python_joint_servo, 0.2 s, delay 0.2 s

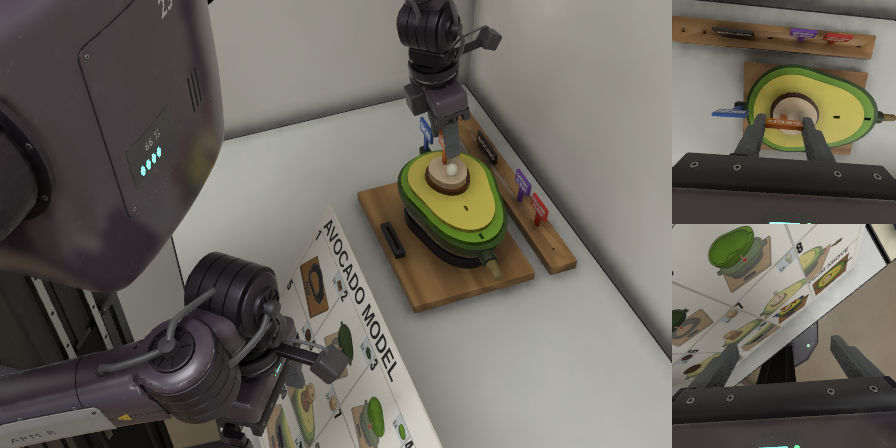R joints -31 8 -27 133 -55 -102 81, 213 -57 198, 9 0 -100, 0 -100 0, 110. L joints 2 105 -55 116 -30 -14 139, 277 483 167, 14 10 -99, 58 -81 0, 43. Torso joints 856. Base. Camera 447 -454 955, -25 66 -71, 95 31 -5
right.servo_j([-0.545, 0.135, -0.476, 2.317, -0.963, -1.784, 1.416])
right.gripper.move(0.110)
left.servo_j([0.042, 1.829, -0.955, 2.024, -0.528, -0.238, 2.434])
left.gripper.move(0.043)
torso.move(0.856)
base.move(0.000, 0.000, 0.000)

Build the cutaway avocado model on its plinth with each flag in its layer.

right.servo_j([-0.546, 0.135, -0.476, 2.318, -0.963, -1.784, 1.416])
left.servo_j([0.041, 1.827, -0.955, 2.025, -0.528, -0.239, 2.433])
left.gripper.move(0.058)
